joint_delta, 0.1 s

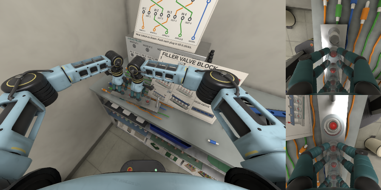R joints 83 6 -92 70 -95 85 90, 501 27 64, 0 0 -100, -90 43 0, 16, tips 19 -16 130, 19 16 130, -19 16 130, -19 -16 130. L joints 84 28 -92 75 -94 84 22, 554 138 62, 0 0 -100, 90 -43 0, 16, tips 19 16 130, 19 -16 130, -19 -16 131, -19 17 130. Torso joints 711. Base. Head 0 52. Camera 130 1 553, 61 0 -79, 0 -100 0

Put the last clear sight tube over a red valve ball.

R499500499500499499500485t500502499i500495498m501495498r501505498 L500499500500499499501485t499498499i500505499m501504499r501496499 B500500500
